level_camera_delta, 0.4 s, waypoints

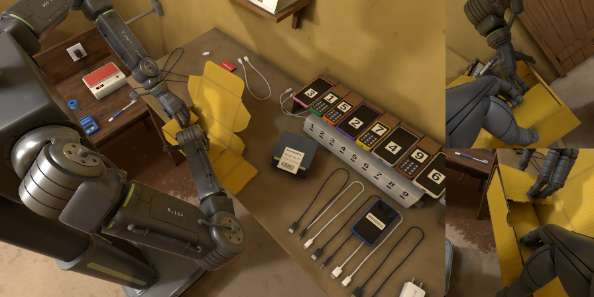R -159 791 480, -6 98 -20, 2 20 98, 81, tips 14 -7 103, 17 89 104, 2 92 106, -11 91 102, -23 88 86. L -229 743 598, 8 99 -8, -73 11 68, 49, tips 14 -8 105, 17 -68 105, 3 -70 105, -10 -67 102, -23 -68 92. Base. Camera 1668, -7 84 54, 100 9 0

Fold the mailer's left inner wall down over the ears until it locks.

R507517483497498502500t499497501i501500500m501497500r500500500l500500500 L500501500500500501506t499502500i500495500m500498500r500494500l500493500
